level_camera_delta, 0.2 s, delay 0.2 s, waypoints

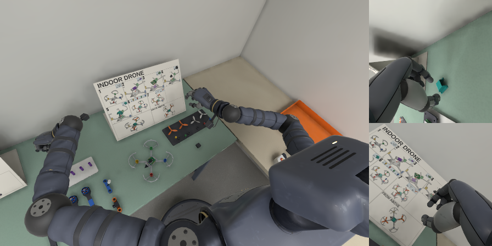R 128 643 554, -39 81 43, -62 -58 53, 9, tips 16 30 124, 15 64 125, 6 43 74, -10 40 66, -21 39 60. L -439 785 315, -15 91 -40, 95 3 -30, 16, tips 15 -25 124, 15 -68 126, 6 -44 74, -10 -40 66, -22 -39 59. Base. Camera 845, 14 83 55, 99 -16 0

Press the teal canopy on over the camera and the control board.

R500500500499500500501t500501500i500500500m500501500r500500498l501500500 L493504497500500500499t500500500i500500500m500500500r500500500l500500500 B500500500
